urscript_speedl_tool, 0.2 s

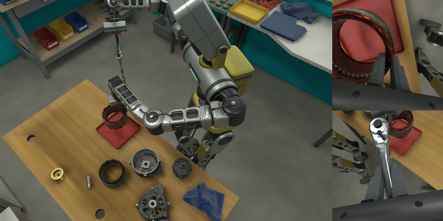R -249 798 973, 11 76 -64, -99 1 -15, 13. L -223 1005 713, 2 100 1, 95 -2 32, 11. Base. Camera 1176, 0 82 58, 100 0 0

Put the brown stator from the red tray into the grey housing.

speedl(in_tool([0.000, 0.000, 0.000, 0.00, 0.00, 0.00]), a=5) # right
rq_move(255) # right
speedl(in_tool([-0.001, 0.000, 0.000, 0.04, 0.01, 0.00]), a=5) # left
rq_move(254) # left
set_base([0.000, 0.000, 0.09])
